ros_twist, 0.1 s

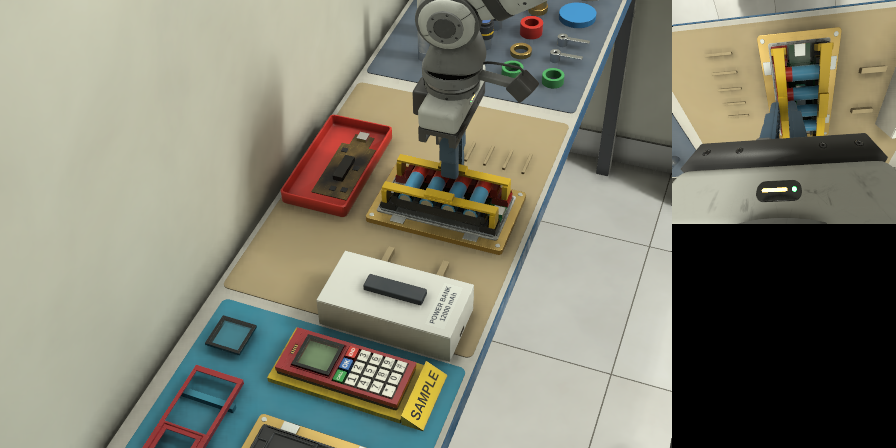R 613 13 56, -1 0 -100, 8 100 0, 11. Camera 387 948 896, 28 -66 -70, -95 -32 -7

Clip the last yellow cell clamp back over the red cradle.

twist: {linear: {x: -0.001, y: 0.000, z: -0.050}, angular: {x: 0.00, y: 0.00, z: 0.00}}
gripper: {position: 0.000}
